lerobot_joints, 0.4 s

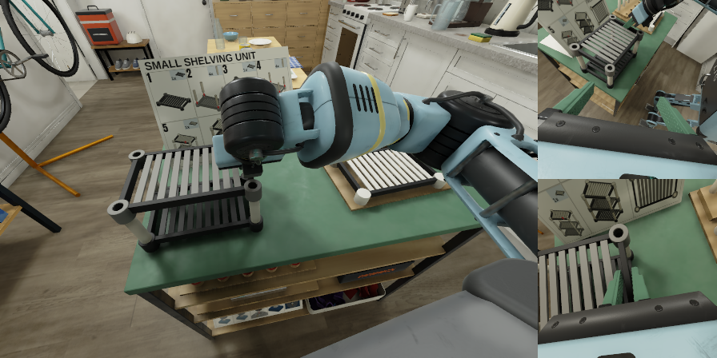R joints 120 26 -80 114 -123 99 88, 545 -78 140, 57 -5 -82, -9 -100 0, 17. L joints 72 62 3 124 -63 94 -17, 399 274 269, 22 -72 -66, -96 -29 -1, 110. Torso joints 335. Base. Head -17 46. Camera 214 -24 436, 66 -20 -72, -29 -96 0
{"right_j1.pos": 119.9, "right_j2.pos": 25.8, "right_j3.pos": -79.9, "right_j4.pos": 114.4, "right_j5.pos": -123.5, "right_j6.pos": 99.4, "right_j7.pos": 87.7, "right_grip.pos": 15, "left_j1.pos": 72.3, "left_j2.pos": 61.9, "left_j3.pos": 3.2, "left_j4.pos": 124.0, "left_j5.pos": -63.4, "left_j6.pos": 94.0, "left_j7.pos": -16.7, "left_grip.pos": 100, "t1.pos": 334.8, "forward.pos": 0.0, "left.pos": 0.0, "turn_left.pos": 0.0, "pan.pos": -17.1, "tilt.pos": 46.1}

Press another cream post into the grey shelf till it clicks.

{"right_j1.pos": 120.2, "right_j2.pos": 25.7, "right_j3.pos": -79.8, "right_j4.pos": 114.2, "right_j5.pos": -123.2, "right_j6.pos": 99.7, "right_j7.pos": 87.5, "right_grip.pos": 22, "left_j1.pos": 72.3, "left_j2.pos": 61.9, "left_j3.pos": 3.2, "left_j4.pos": 124.0, "left_j5.pos": -63.4, "left_j6.pos": 94.0, "left_j7.pos": -16.7, "left_grip.pos": 100, "t1.pos": 334.9, "forward.pos": 0.2, "left.pos": 0.2, "turn_left.pos": 0.0, "pan.pos": -17.1, "tilt.pos": 46.1}
